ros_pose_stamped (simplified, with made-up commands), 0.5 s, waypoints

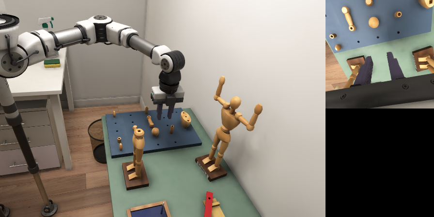R 751 -19 943, 0 0 -100, 99 16 0, 31. Base. Camera 600 -674 1457, 17 80 -58, 99 -13 11
pose: {position: {x: 0.7509, y: -0.0188, z: 0.9427}, orientation: {x: 0.647, y: 0.762, z: -0.001, w: 0.001}}
gripper: {position: 0.0311}
base: {forward: 0.0000, left: 0.0000, turn_left: 0.000}

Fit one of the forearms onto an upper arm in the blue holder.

pose: {position: {x: 0.8137, y: 0.0613, z: 0.8292}, orientation: {x: 0.647, y: 0.762, z: 0.001, w: 0.002}}
